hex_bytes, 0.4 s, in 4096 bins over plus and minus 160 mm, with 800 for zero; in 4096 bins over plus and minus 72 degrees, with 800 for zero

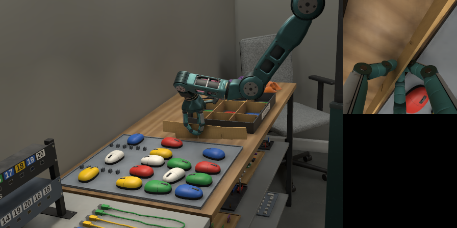R 57 663 1688, 6 100 -5, -41 -2 -91, 1, tips 0 -14 151, 5 3 151, -5 3 150. Base. Camera 701, -2 32 95, 100 7 0

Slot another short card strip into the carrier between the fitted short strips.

7F57F286E800800800FFF8007688618B68688AF75386B8A2800800800
